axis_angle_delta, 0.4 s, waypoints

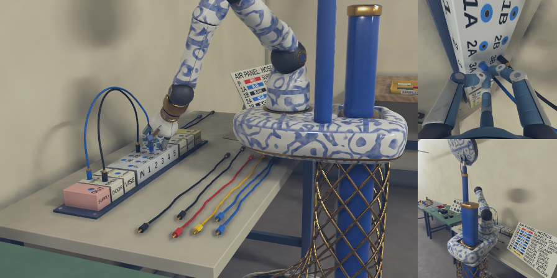R 476 154 88, 55 -36 -75, 62 -43 66, 0, tips 0 0 139, 12 3 145, -11 4 145. Base. Camera -128 1542 530, 27 -92 -27, -96 -28 -3

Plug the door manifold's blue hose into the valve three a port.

position: -0.2 0.1 -1.1; rotation: 0.56 0.83 -0.02 2.7; gripper: 2.2; thumb: 0.0 1.1 -0.8; index: -3.1 -1.4 -2.6; middle: 3.1 -1.5 -2.7
base: 0.0 0.0 0.0
